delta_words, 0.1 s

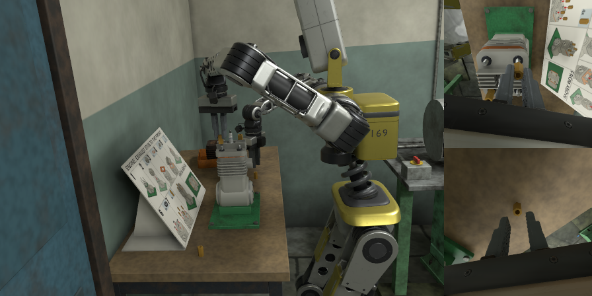R 90 550 1526, 0 100 0, 59 0 81, 24. L -32 332 1214, 0 100 0, -94 0 34, 13. Base. Camera 616, -2 30 95, 100 8 0

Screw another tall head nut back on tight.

L down 3 tipaway 0 close 6 B500500500
